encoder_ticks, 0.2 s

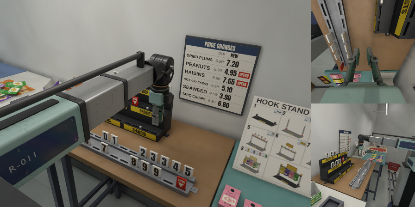R joints 91 92 124 124 0 -92 -91, 36 -708 155, 1 0 -100, -1 -100 0, 20. Torso joints 689. Base. Camera -296 -53 612, 41 -78 -46, -87 -49 5
3086,3095,124,124,2053,1002,1014,20,689,0,0,2048

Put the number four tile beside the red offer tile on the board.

3143,3072,106,106,2050,1024,958,20,689,0,0,2048
